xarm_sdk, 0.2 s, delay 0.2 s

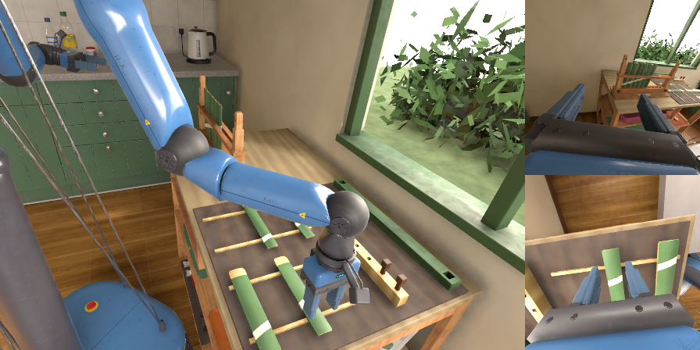R 90 -702 68, -3 -1 -100, -79 61 2, 45. L 527 418 294, 54 -83 -14, -84 -54 0, 94. Base. Camera -319 -737 589, 78 35 -52, 45 -89 7
right.set_servo_cartesian([89.9, -702.4, 67.5, 178.9, -1.8, -127.7])
right.set_gripper_position(405)
left.set_servo_cartesian([527.2, 417.8, 294.1, 179.5, -81.8, -56.5])
left.set_gripper_position(850)
base.move(0.0, 0.0, 0.0)

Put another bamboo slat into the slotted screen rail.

right.set_servo_cartesian([77.8, -716.4, 62.8, 180.0, -0.1, -129.9])
left.set_servo_cartesian([527.4, 418.3, 293.8, 179.4, -81.8, -56.4])
base.move(0.0, 0.1, 0.0)
